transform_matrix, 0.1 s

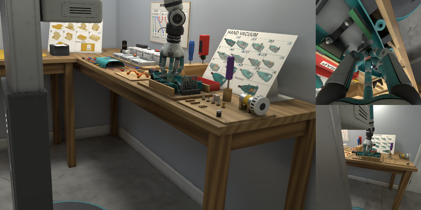R 509 6 916, 0 13 -99, -2 99 13, 11, tips 0 -13 149, 17 -6 147, 10 10 148, -8 11 148, -19 -6 147. Base. Camera -221 -1229 1179, 46 84 -27, 88 -47 4
matrix: -1.000 -0.020 -0.003 0.509 -0.021 0.991 0.133 0.006 0.000 0.133 -0.991 0.916; gripper: 0.011; thumb: 0.000 -0.013 0.149; index: 0.017 -0.006 0.147; middle: 0.010 0.010 0.148; ring: -0.008 0.011 0.148; little: -0.019 -0.006 0.147
base: 0.000 0.000 0.000

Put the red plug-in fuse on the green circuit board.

matrix: -1.000 -0.020 -0.003 0.509 -0.021 0.994 0.106 0.007 0.000 0.106 -0.994 0.916; gripper: 0.008; thumb: 0.000 -0.013 0.148; middle: 0.002 0.008 0.147; ring: -0.009 0.010 0.148; little: -0.020 -0.007 0.147
